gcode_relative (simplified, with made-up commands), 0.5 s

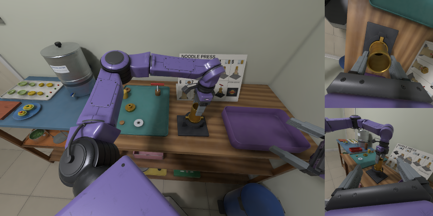R 481 -80 293, 6 100 -7, 94 -3 35, 94. L 525 210 155, -3 3 -100, 70 71 0, 56. Base. Camera 108 55 611, 49 46 -74, 69 -73 0

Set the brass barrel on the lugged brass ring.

T2 G91 G1 X0.4 Y0.1 Z-1.4 A0.5 B0.3 C-12.0 S46.9
